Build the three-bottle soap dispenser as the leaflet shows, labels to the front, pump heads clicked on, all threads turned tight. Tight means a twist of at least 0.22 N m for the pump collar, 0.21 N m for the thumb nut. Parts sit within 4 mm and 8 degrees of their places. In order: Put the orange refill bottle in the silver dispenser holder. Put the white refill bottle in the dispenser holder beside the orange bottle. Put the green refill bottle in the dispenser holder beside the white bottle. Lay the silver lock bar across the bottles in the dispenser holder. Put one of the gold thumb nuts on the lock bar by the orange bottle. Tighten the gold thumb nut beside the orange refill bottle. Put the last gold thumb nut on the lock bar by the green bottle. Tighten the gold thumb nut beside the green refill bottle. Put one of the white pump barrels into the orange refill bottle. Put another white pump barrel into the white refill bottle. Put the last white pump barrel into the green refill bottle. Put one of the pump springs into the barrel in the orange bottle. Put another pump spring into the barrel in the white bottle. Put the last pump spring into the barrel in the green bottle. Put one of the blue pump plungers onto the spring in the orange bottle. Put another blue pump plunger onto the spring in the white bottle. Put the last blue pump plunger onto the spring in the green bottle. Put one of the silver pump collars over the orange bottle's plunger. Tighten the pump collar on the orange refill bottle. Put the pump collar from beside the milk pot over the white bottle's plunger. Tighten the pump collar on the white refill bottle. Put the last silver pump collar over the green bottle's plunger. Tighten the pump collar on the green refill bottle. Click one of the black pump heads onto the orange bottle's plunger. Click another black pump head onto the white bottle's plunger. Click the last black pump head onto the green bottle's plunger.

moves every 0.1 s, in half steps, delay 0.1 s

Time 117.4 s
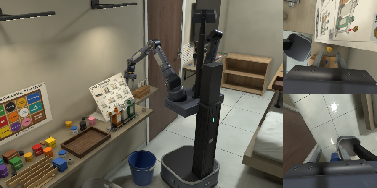C524 R644698862499600500559500419055e665604794 L466718769489598482416500554044e522611741

L502552498
L500528498
hold
hold
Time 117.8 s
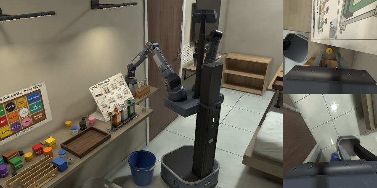C524 R644698862499600500559500419055e665604794 L466728769489598482416500555044e519616746

hold
hold
L500516498
L501534496
L501552494
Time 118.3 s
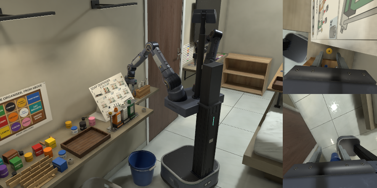C524 R644698862499600500559500419055e665604794 L466729769489598483416500555044e519616746

L501558494
L501554496
L501544496500500502460
L501526496500500502460
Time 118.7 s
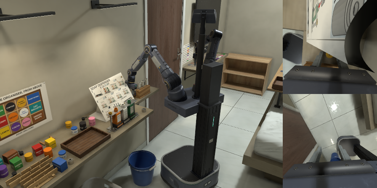C524 R644698862499600500559500419055e665604795 L466741768489598482416500555044e516622751

L501508496500500500460
L500498498502500500466
hold
L500498500
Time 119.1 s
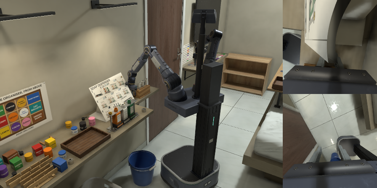C524 R644698862499600500559500419055e665604794 L466743768488598483416500555026e515624752

L500496500
L500480498
L500460498
L500434498
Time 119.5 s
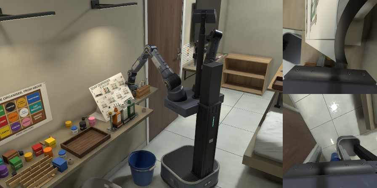C524 R644698862499600500559500419055e665604794 L466740768488598483416500555026e515623752

L503416495
L520412484
L542420468
L571440446e547438434
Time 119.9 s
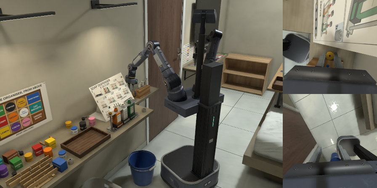C524 R644698862500600500559500419055e665604794 L469725766488598483416499555026e521614745

L589458427498498500500
L589468411498488500500
L571466401500472500500
L535464385500446498500
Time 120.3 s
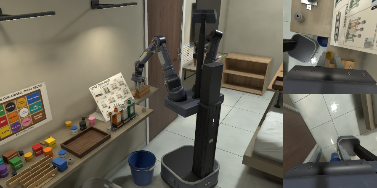C524 R645698862499600500559500419055e665604794 L486716751489598482414499550026e531602730

L500464379498426498500
L480464375498412500500
L476464374498410500500
L475462372500408500500
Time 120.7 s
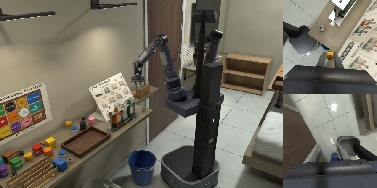C524 R644698862499600500559500419055e665604795 L486708727500598480400500500026e534596712

L474462376500410500500
L474462376498410502500
L475466380498414500500
L479482399498426500500
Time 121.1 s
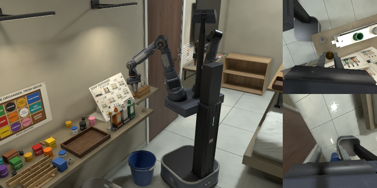C524 R644698862499600500559500419055e665604795 L481701702512598484419500441026e534596696

L483500420498442500500
L490520453498466502500
L494532480500486502500
L499524496
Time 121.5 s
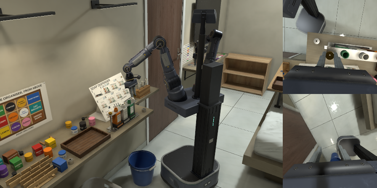C524 R644698862499600500559500419055e665604795 L478703689517598489445500417026e530597700

hold
hold
hold
hold
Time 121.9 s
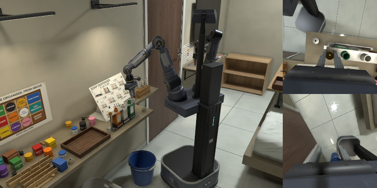C524 R644698862499600500559500419055e665604795 L478705688517598489445500416026e528598703

L500500498
L502502498
L503504497498500498500
L502508498
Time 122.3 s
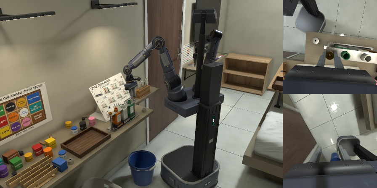C524 R644698862500600500559500419055e665604795 L478705688517598489445500416026e528598704

L502510498
L502512498
L502510498
L500510498
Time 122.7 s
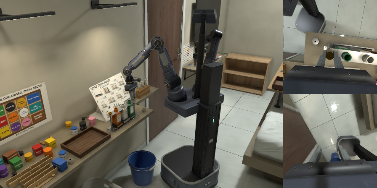C524 R644698862499600500559500419055e665604795 L478707688518598488445500416026e526599706

L500508498
hold
L500502498
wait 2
L500500498
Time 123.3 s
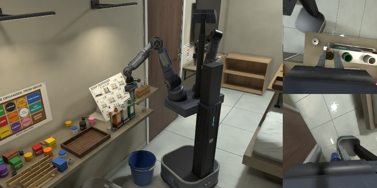C524 R644698862499600500559500419055e665604795 L478709688518598488445500416025e525599707

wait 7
L500500498500500500515
hold
hold
hold
hold
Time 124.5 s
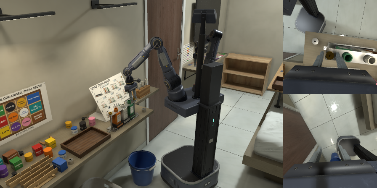C524 R644698862500600500559500419055e665604795 L478709688518598488445500416040e525599707

hold
L502498498502500502500
L500500498506500511500
L500502498512500519500
L500502498515500524500
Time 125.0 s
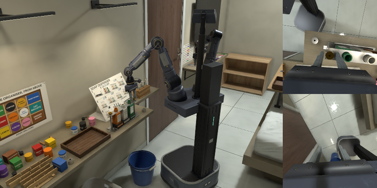C524 R644698862500600500559500419055e665604795 L478709688513599490445499416040e526598705

L502500498515500524500
L500500500511500517500e537508377
hold
L500500500500500500500
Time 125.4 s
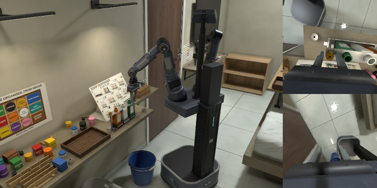C524 R645698861499600500559500419055e665604795 L478709688500600499445499416040e536598680

L500500502500502500460
hold
hold
hold
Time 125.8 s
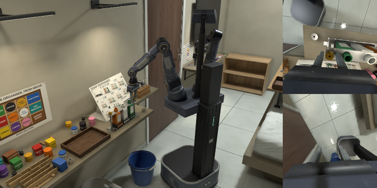C524 R644698862499600500559500419055e665604795 L478709688500600499445499417040e535598682

hold
hold
hold
hold
L500500498500542500500
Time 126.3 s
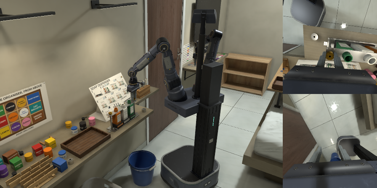C524 R644698862499600500559500419055e665604795 L478709688500600499445499417025e535598682

L500500498500586500500
L500500498500608498500
L500500498500612498500e503510468
L500500498500610498500
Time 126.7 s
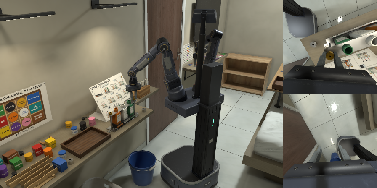C524 R644698862499600500559500419055e665604795 L478709688500600499408500460025e535598680

L500500498502612498500
L500500498502612498500
L502500498500610498500
L502500498500612498500e497536428
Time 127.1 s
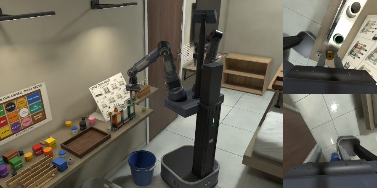C524 R644698862499600500559500419055e665604795 L478709688500600499407500537025e536602669

L502500498500610498500
L502500498500610498500e494546431
L502500498500610498500
L502500498500610498500e491552439
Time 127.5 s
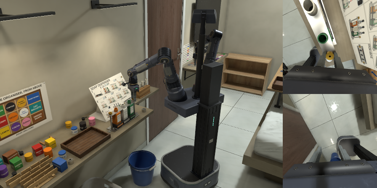C524 R644698862499600500559500419055e665604795 L478709689500600500461500592025e536610655

L502498498500610498500
L502498498500610498500e489554448
L502498498498608498500
L500498498500612498500e487554458
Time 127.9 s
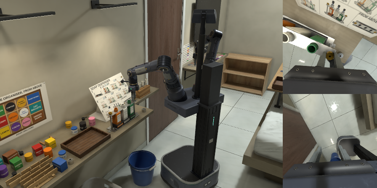C524 R644698862500600500559500419055e665604795 L478709689500600500536500593025e534620643

L500500498500612498500
L500498498500610500500e487554464
L500498498500610500500
L500498498500610498500
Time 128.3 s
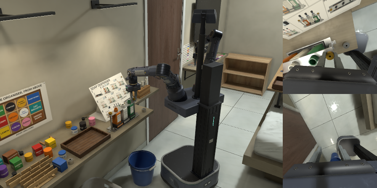C524 R644698862499600500559500419055e665604795 L478709689500600500591500541025e532631636

L500498498500612498500e487550477
L500498498500610500500
L500498498500612500500e488550481
L500498498500612500500
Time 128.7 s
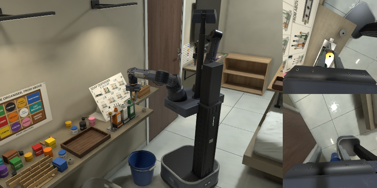C524 R644698862499600500559500419055e665604795 L478709689500600500593500463025e530641631

L500498498500610500500e486544489
L500498498500612498500
L500498498500604500500e488540491
L500498498500566500500
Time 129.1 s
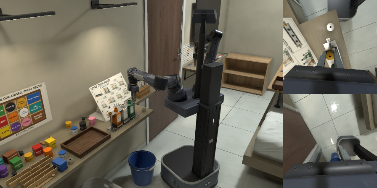C524 R644698862499600500559500419055e665604795 L478710689500600500540500408025e527650628

L500498498500526500500
hold
hold
L500498498500498500512
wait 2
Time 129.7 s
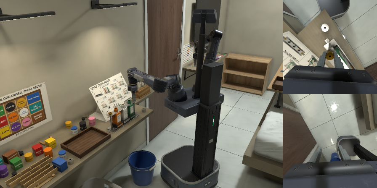C524 R644698862499600500559500419055e665604795 L478710689500600500521500402025e526654627

hold
hold
L500500500500500500500
L500500500500494500500
